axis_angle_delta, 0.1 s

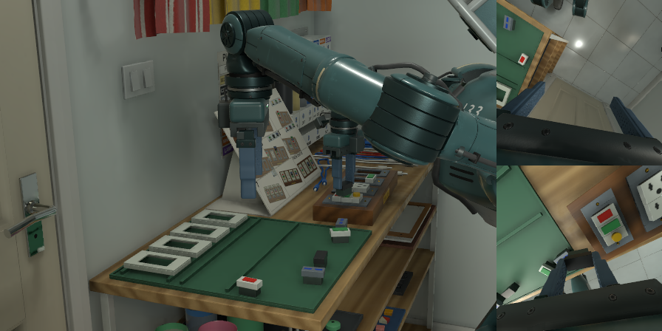R 300 -418 935, 0 2 -100, -58 -82 -2, 43. L 462 207 1123, 0 0 -100, 0 100 0, 110. Base. Camera 373 1166 1396, 9 -96 -26, -100 -9 -3

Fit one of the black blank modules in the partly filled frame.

right position: -1.4 -6.5 0.0; rotation: -0.14 0.01 0.99 5.0; gripper: 3.3
left position: 0.0 0.0 0.0
base: 0.0 0.0 0.0
